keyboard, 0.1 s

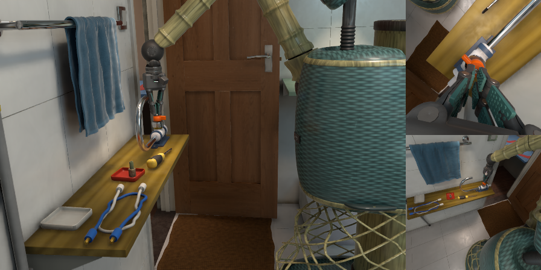R -198 330 1544, -1 100 -1, -93 -2 -36, 8. Base. Camera 457, -1 27 96, 100 4 0

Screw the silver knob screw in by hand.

> d3 s1 e12 x7
